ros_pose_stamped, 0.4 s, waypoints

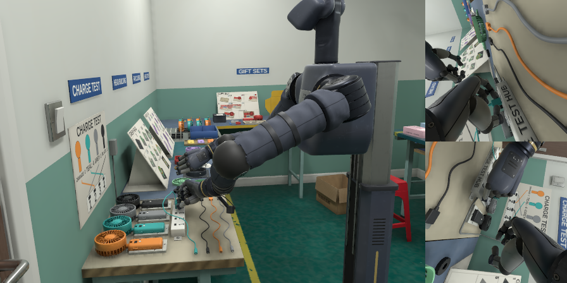R 552 -205 117, 78 -39 -49, 45 89 0, 6, tips 17 32 106, 18 63 108, 6 43 75, -10 40 66, -21 39 59. L 556 -52 39, 87 10 -48, -11 99 0, 8, tips 16 -31 106, 18 -62 108, 6 -45 62, -10 -43 55, -22 -42 51. Base. Camera 397 1113 521, 1 -98 -21, -100 -1 -3
right_pose: {position: {x: 0.5516, y: -0.2053, z: 0.1167}, orientation: {x: 0.198, y: 0.839, z: -0.115, w: 0.493}}
right_gripper: {position: 0.0065}
right_thumb: {thumb_x: 0.0173, thumb_y: 0.0315, thumb_z: 0.1061}
right_index: {index_x: 0.0179, index_y: 0.0628, index_z: 0.1078}
right_middle: {middle_x: 0.0060, middle_y: 0.0432, middle_z: 0.0746}
right_ring: {ring_x: -0.0097, ring_y: 0.0402, ring_z: 0.0657}
right_little: {little_x: -0.0215, little_y: 0.0391, little_z: 0.0595}
left_pose: {position: {x: 0.5565, y: -0.0524, z: 0.0386}, orientation: {x: -0.046, y: 0.859, z: 0.029, w: 0.509}}
left_gripper: {position: 0.0081}
left_thumb: {thumb_x: 0.0161, thumb_y: -0.0307, thumb_z: 0.1063}
left_index: {index_x: 0.0184, index_y: -0.0623, index_z: 0.1081}
left_middle: {middle_x: 0.0063, middle_y: -0.0453, middle_z: 0.0621}
left_ring: {ring_x: -0.0101, ring_y: -0.0429, ring_z: 0.0554}
left_little: {little_x: -0.0219, little_y: -0.0421, little_z: 0.0506}
base: {forward: 0.0000, left: 0.0000, turn_left: 0.000}

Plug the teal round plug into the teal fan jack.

right_pose: {position: {x: 0.5508, y: -0.2014, z: 0.1158}, orientation: {x: 0.205, y: 0.841, z: -0.111, w: 0.488}}
right_thumb: {thumb_x: 0.0172, thumb_y: 0.0315, thumb_z: 0.1061}
right_index: {index_x: 0.0175, index_y: 0.0622, index_z: 0.1078}
right_middle: {middle_x: 0.0059, middle_y: 0.0432, middle_z: 0.0747}
right_ring: {ring_x: -0.0097, ring_y: 0.0402, ring_z: 0.0658}
right_little: {little_x: -0.0207, little_y: 0.0393, little_z: 0.0593}
left_pose: {position: {x: 0.5338, y: -0.0458, z: 0.0754}, orientation: {x: -0.046, y: 0.859, z: 0.029, w: 0.510}}
left_gripper: {position: 0.0076}
left_thumb: {thumb_x: 0.0171, thumb_y: -0.0307, thumb_z: 0.1063}
left_index: {index_x: 0.0174, index_y: -0.0629, index_z: 0.1081}
left_middle: {middle_x: 0.0063, middle_y: -0.0431, middle_z: 0.0720}
left_ring: {ring_x: -0.0100, ring_y: -0.0397, ring_z: 0.0615}
left_little: {little_x: -0.0209, little_y: -0.0389, little_z: 0.0557}
